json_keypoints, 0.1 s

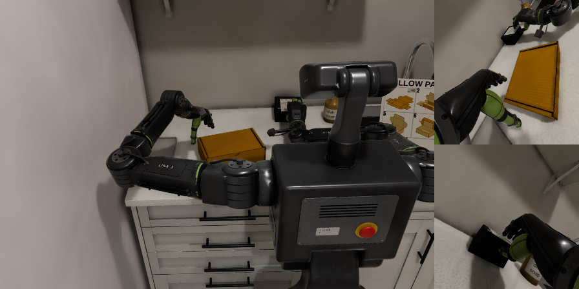R 732 -31 987, 85 -9 -51, 51 -5 86, 25, tips 15 28 124, 21 67 126, 4 68 125, -12 67 122, -28 69 109. L 516 334 1033, 7 -5 -100, -82 57 -9, 96, tips 15 10 123, 21 -102 125, 4 -105 125, -13 -105 122, -27 -100 104. Base. Camera -603 257 1744, 82 2 -56, 0 -100 -4
{"right": {"points": [629.9, -20.0, 1048.0, 721.0, -29.5, 967.3, 743.8, -31.8, 1005.7], "thumb": [15.4, 27.6, 124.3], "index": [20.6, 66.8, 125.5], "middle": [3.9, 67.7, 125.3], "ring": [-12.4, 66.8, 121.8], "little": [-27.5, 69.4, 109.1]}, "left": {"points": [507.1, 340.3, 1152.1, 468.6, 367.6, 1027.4, 563.3, 301.4, 1037.7], "thumb": [14.9, 10.1, 123.4], "index": [20.9, -102.4, 125.3], "middle": [4.0, -104.5, 125.3], "ring": [-12.6, -104.9, 121.6], "little": [-27.2, -100.1, 104.5]}, "base": [0.0, 0.0, 0.000]}

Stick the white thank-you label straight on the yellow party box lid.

{"right": {"points": [644.0, -21.7, 1047.1, 737.4, -30.8, 969.6, 757.7, -33.1, 1005.0], "thumb": [15.4, 31.6, 123.3], "index": [20.6, 63.8, 124.5], "middle": [3.8, 66.0, 125.3], "ring": [-12.5, 66.7, 121.8], "little": [-27.4, 69.3, 109.1]}, "left": {"points": [506.8, 340.1, 1152.2, 468.3, 367.4, 1027.5, 563.1, 301.2, 1037.8], "thumb": [15.0, 10.3, 123.4], "index": [20.9, -104.0, 125.5], "middle": [4.0, -104.7, 125.3], "ring": [-12.5, -105.2, 121.6], "little": [-27.8, -102.8, 102.8]}}
